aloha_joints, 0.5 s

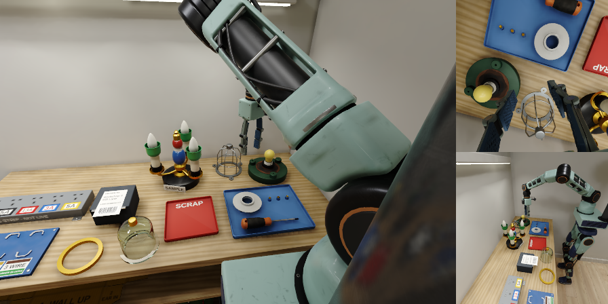R joints -33 59 -56 84 52 65 113, 599 -5 188, -1 0 -100, -56 83 1, 62. Torso joints 454. Base. Camera -87 187 580, 85 -13 -51, -14 -99 2
[-0.574, 1.033, -0.981, 1.469, 0.907, 1.141, 1.971, 0.45, 0.454, 0.000, 0.000, 0.000]

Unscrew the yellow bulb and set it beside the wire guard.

[-0.294, 1.253, -1.008, 1.096, 1.008, 1.257, 2.385, 0.45, 0.455, 0.000, 0.000, 0.000]
